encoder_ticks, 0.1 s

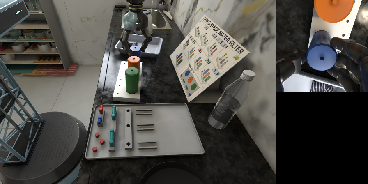R joints -49 58 -56 108 62 52 142, 688 95 146, 0 -1 -100, -100 2 0, 55, tips 0 -40 176, 30 23 179, 0 38 178, -30 22 178. Torso joints 625. Base. Camera 618 -618 516, 9 72 -69, 99 -10 3
1492,2703,1413,3277,2755,2636,3662,55,0,-40,176,30,23,179,0,38,178,-30,22,178,625,0,0,2048

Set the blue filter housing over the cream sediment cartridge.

1489,2695,1411,3277,2746,2638,3651,57,0,-41,176,30,24,178,0,39,178,-30,23,178,625,0,0,2048
